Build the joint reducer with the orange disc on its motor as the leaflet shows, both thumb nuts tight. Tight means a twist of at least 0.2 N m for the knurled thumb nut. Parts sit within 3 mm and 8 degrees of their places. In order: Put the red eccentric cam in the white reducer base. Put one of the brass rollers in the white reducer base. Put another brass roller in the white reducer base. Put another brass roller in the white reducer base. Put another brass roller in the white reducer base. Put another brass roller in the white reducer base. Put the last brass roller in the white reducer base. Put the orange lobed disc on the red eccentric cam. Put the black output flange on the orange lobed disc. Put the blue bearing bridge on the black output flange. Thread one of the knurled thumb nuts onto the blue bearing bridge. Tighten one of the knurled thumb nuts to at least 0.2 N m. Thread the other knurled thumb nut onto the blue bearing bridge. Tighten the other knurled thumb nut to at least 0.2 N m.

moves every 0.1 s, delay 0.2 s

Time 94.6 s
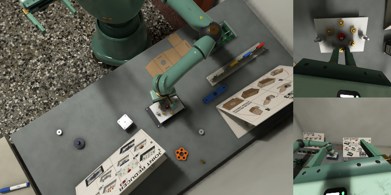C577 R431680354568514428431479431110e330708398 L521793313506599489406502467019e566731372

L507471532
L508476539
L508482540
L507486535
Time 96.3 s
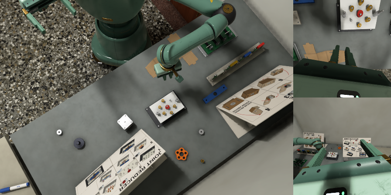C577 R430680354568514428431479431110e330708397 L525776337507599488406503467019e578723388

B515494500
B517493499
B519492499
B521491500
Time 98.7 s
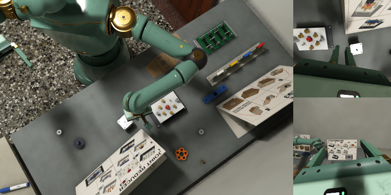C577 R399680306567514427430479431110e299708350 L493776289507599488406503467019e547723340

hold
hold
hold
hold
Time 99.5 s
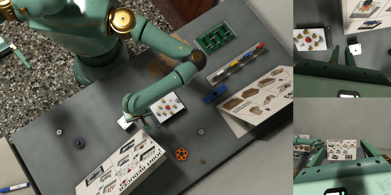C577 R398680305567514427430479431110e298708349 L493776288507599488406503467019e546723339

L533503496498495499500
L543505494497494499500
L548507491496493498500
L550508489496493498500
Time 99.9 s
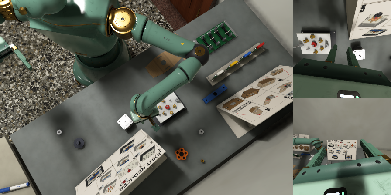C577 R398680305567514427430479431110e298708349 L504777287509599486408503462032e549722344

L550508486496493498500
L549509483496493498500
L547510478496492498500
L545511475496492498500
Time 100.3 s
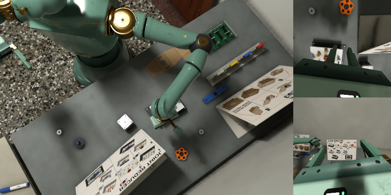C577 R398680305567514427430479431110e298708349 L525781282513598482412503453032e553721354

L542512472496493498500
L540513469496493497500
L537514466495493497500
L535515463495493498500
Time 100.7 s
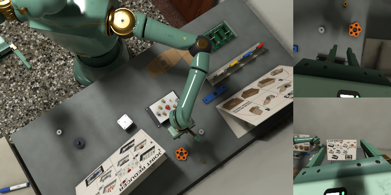C577 R398680305567514427430479432110e298708349 L545786271518596479418503443032e552722353

L532515461495493498500e485509468
L530515459495492497500
L526514460495493497500
L522515465496494498500
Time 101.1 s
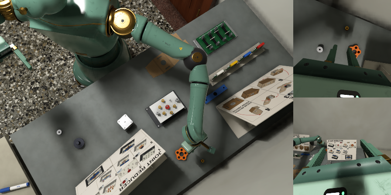C577 R398680305567514427430479432110e298708349 L560793255523594476425501434032e547726341

L515513475497496498500
L508510485498497498500
L503505492
hold
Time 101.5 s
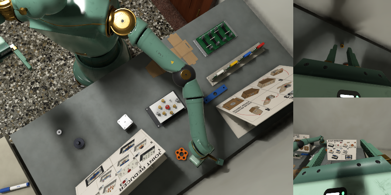C577 R398680305567514427430479432110e298708349 L569799243527593474430500428032e537732326

hold
hold
hold
hold
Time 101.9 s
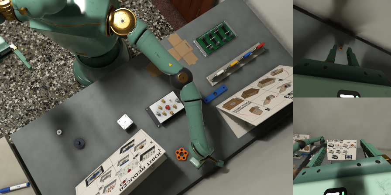C577 R398680305567514427430479431110e298708349 L569800242528592474431500428032e534733324

hold
L500506501
L501512501499500501500
L501513501
L501512501
L500511501
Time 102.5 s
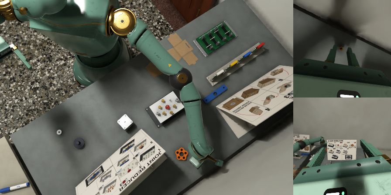C577 R398680305567514427430479431110e298708349 L569803242528592473431500428032e534734324

L500509501
L500505500
hold
hold
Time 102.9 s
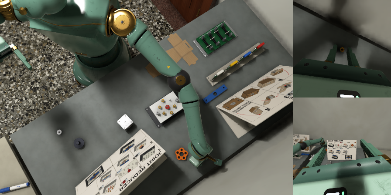C577 R398680305567514427430479432110e298708349 L570808242527592473431499428032e532737323

L500499501500499500468
hold
hold
hold
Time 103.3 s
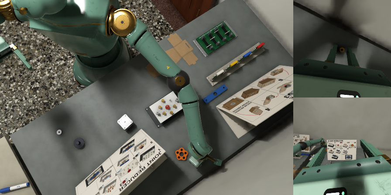C577 R398680305567514427430479432110e298708349 L570808242527592473431499427018e532737323

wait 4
L500490501
L499480502
L495469508
L492464516
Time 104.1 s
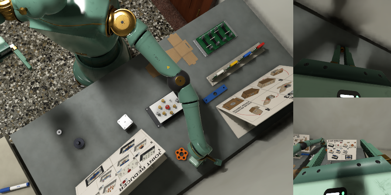C577 R398680305567514427430479431110e298708349 L570807242527592473432499427013e533737323

L488468526500494500500
L483477533501486500500
L481485537501483500500
L480489539501482501500
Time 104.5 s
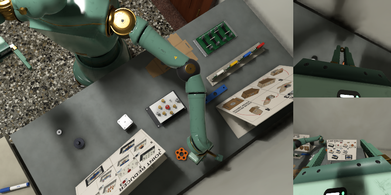C577 R398680305567514427430479431110e298708349 L566794248529592474434499425013e542729333

L480491540501482501500
L480492540501482501500
L479493540501482500500
L479494540501482500500
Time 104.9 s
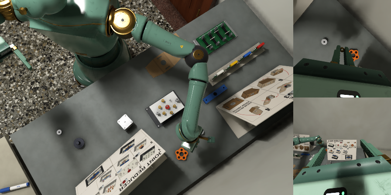C577 R398680305567514427430479431110e298708349 L558788264534592482455499411013e549724345

L479495540501482501500
L479496540501482501500
L479497541501482500500
L479498541501481500500
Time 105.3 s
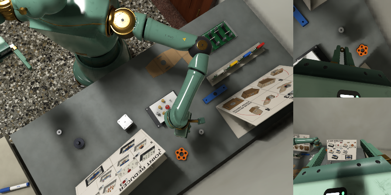C577 R398680305567514427430479431110e298708349 L549785281538592491480498402013e552722353

L478498541502481501500
L479499541502482501500
L479501539501483500500
L480502536501484500500
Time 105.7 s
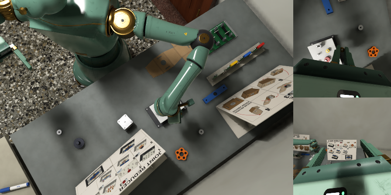C577 R398680305567514427430479431110e298708349 L539784298538592501507499400013e554720359

L485504528501487500500
L491506518501491501500
L495506509501495501500
L498505503
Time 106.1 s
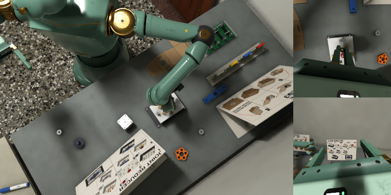C577 R398680305567514427430479431110e298708349 L531785312537592510529499404013e555719362

hold
L500501500
hold
hold
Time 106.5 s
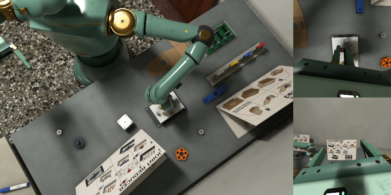C577 R398680305567514427430479431110e298708349 L530787314536592513533500406013e555720362

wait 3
L500501501
L499502502499499500500
L499502502
L500503501
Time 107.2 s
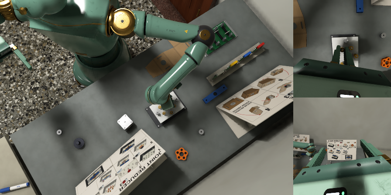C577 R398680305567514427430479431110e298708349 L530788315536592512533500406013e555720362

L500505500
L500505500
L500504501
L500504501
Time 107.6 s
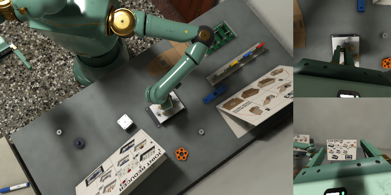C577 R398680305567514427430479431110e298708349 L530790315536592512534499406013e555720362

L500505501
L500505501
L500505501
L500504500
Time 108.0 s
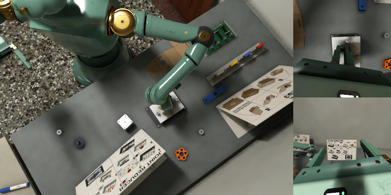C577 R398680305567514427430479431110e298708349 L530792315536592512534499406013e554720361

L500504501
L500505501
L500504501
hold
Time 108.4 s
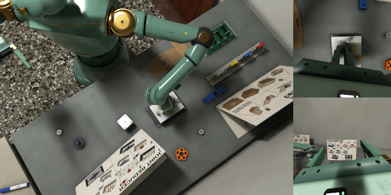C577 R398680305567514427430479431110e298708349 L530794315536592512534499406013e554721361

hold
hold
L500500500
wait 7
L500500500500500500510
L500500500500500500506
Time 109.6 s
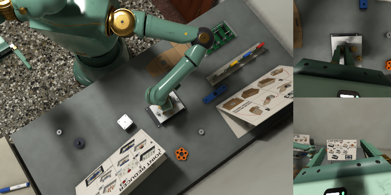C577 R398680305567514427430479431110e298708349 L530794315536592512534499406013e554721361

hold
L500499501
L500497501
L500490500
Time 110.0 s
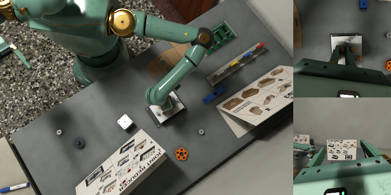C577 R398680305567514427430479432110e298708349 L530794315536592512534499406019e554721360

L500482498
L502474490500501500500
L505471479500503501500
L508482464500508504500
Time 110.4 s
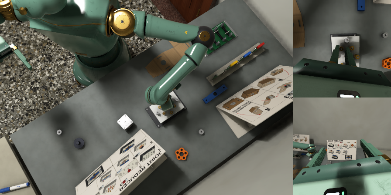C577 R398680305567514427430479432110e298708349 L530789314536593512533499406019e554720361

L510496454500512507540
L510504450500515508540
L510506450500516508540
L510508450500516508540
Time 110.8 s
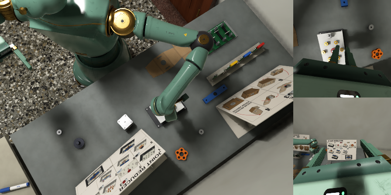C577 R398680305567514427430479432110e298708349 L534783298530595508521502402019e553721356

L510510450499515509540
L509512450499515509531
L509513451499515508500
L509514451499516508500
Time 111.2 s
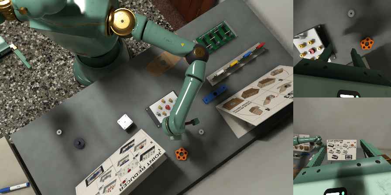C577 R398680305567514427430479432110e298708349 L538787277519598503498504400060e549725345

L509516453499516508500e474509463
L508521459499514507500
L506523467499512506500
L504522481499509504500
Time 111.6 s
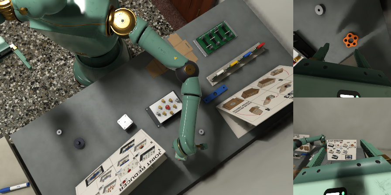C577 R398680305567514427430479432110e298708349 L542794256506600501475503403079e540729330

L502517492498506502500
L501509498499503501500
hold
hold
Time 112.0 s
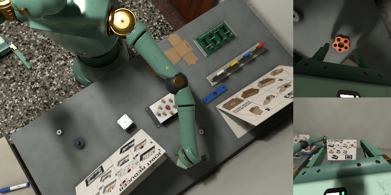C577 R398680305567514427430479432110e298708349 L543802250500600500464500407079e530734319

hold
hold
L500507502499500500500
L500515504
L500516504
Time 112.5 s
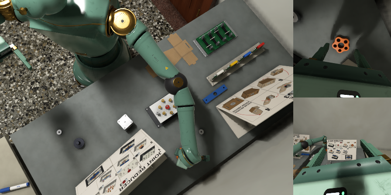C577 R398680305567514427430479431110e298708349 L543802249500600500463500407079e529734319

L500513502
L500507501
hold
hold
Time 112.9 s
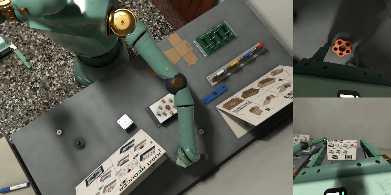C577 R398680305567514427430479431110e298708349 L544809251500600500463500407079e529737320

L500499500500500500470
hold
hold
hold
